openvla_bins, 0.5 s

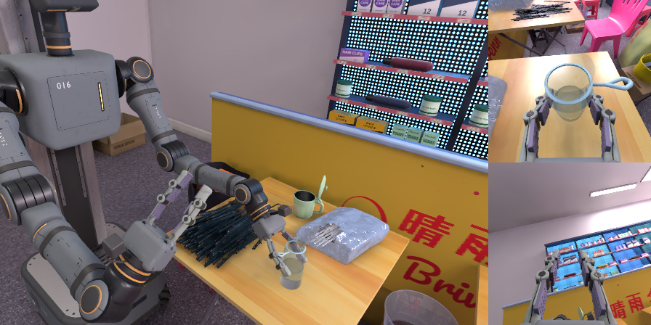R -90 45 549, 59 -80 12, 77 52 -37, 34. L 131 270 849, 52 82 -22, -72 28 -64, 58. Camera 678, 5 -90 -44

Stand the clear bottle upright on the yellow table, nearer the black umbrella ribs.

128 128 128 128 128 128 83 130 84 126 123 126 131 111
